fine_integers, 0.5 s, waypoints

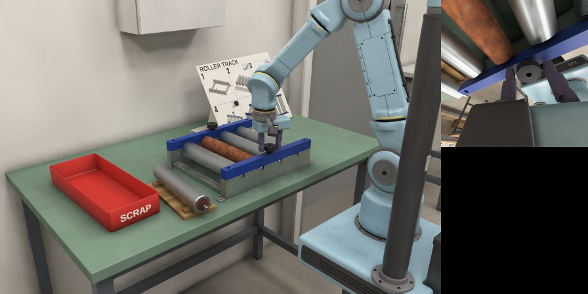R 412 114 111, 1 -1 -100, -31 -95 1, 44. Base. Camera -399 951 589, 71 -59 -38, -64 -77 -1
41197,11414,11083,30960,-4893,140,4391,0,0,0

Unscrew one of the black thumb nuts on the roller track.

42536,9754,11100,23505,-20724,74,4391,0,-17,0
